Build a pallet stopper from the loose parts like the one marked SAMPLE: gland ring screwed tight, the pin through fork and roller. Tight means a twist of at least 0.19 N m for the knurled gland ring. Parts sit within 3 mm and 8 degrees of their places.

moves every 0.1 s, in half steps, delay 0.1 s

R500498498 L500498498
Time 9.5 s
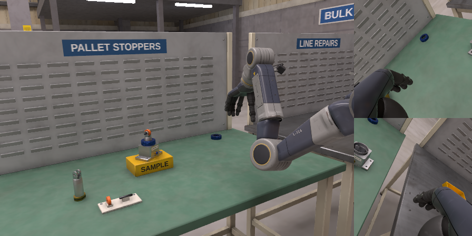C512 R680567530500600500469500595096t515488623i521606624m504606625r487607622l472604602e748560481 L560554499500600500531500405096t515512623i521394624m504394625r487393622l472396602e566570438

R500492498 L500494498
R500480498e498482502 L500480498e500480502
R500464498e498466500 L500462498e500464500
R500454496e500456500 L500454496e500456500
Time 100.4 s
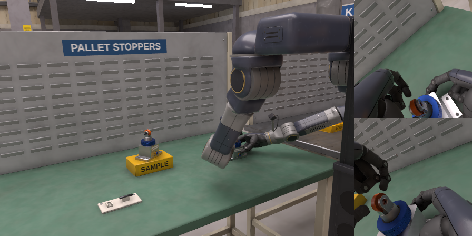C512 R566603549418542461457500590059t515510625i524584626m507584625r490542556l478542551e688555523 L560586546503600501542500409021t516479606i517428608m506457572r490460562l478460556e532576468

L460470460t501495500i501505500
Rt501514499m499491498 L441484442500498502500i501505500
R500498498 L431500429i500505500e480528438
L427510424498498500500t500498500i500504500
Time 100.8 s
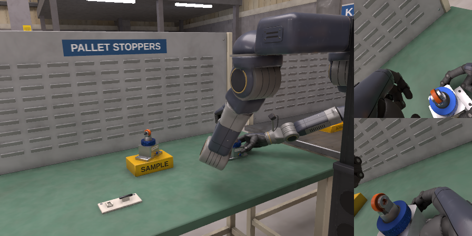C512 R566603549418542461457500590059t515510625i524584626m507584625r490542556l478542551e688555523 L553579540503600501543500410016t517475606i518432608m506456574r490460566l479461560e529578463

L425516422498498500500t500498500
L423520424t500497500
L425522424500498502500t500501500
L425522424t501498499i501504499m500500499r500500499l500500499
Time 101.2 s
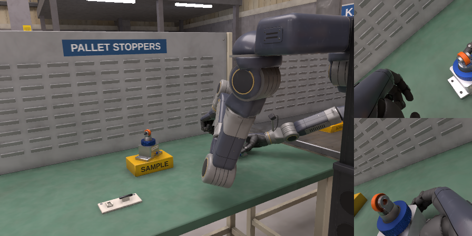C512 R566603549418542461457500590059t515510625i523584626m507584625r490542556l478542551e688555524 L534582521502600501544500410010t517471606i518436608m506457574r490460566l479461560e530586444

L425522426498498502500t500500499i500501500m500500501r500501500
L425522426t500496499i500503499m500500499r500500499l500500499
L425522424t500499501i500498501m500500501r500500501l500500501
L425522424500498502500t500499501l500500501
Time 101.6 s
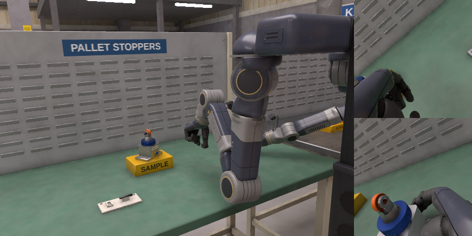C512 R566603549418542461457500590059t515510625i523584626m507584625r490542556l478542551e688555524 L520586507502600501545500411008t517471606i518438607m506457574r490460566l479461559e544590429

L425522426
L425522426498498502500
L425522424498498502500
L427524424
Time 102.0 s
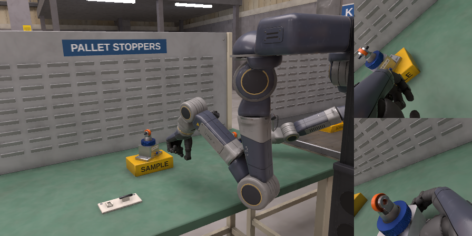C512 R566603549418542461457500590059t515510625i523584626m506584625r490542556l478542551e688555524 L501592489501600500547500412007t517469607i518437608m506457575r490460566l478461560e554590426

L427522424500498502500
L425522424
L423522424
L425522426498498502500
